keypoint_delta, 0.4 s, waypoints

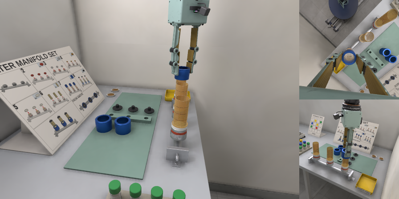R 136 178 683, 0 100 -1, -89 0 -46, 58. Camera 389, 1 43 90, 100 -2 0

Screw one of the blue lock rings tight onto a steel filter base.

R500537499490500496507500505
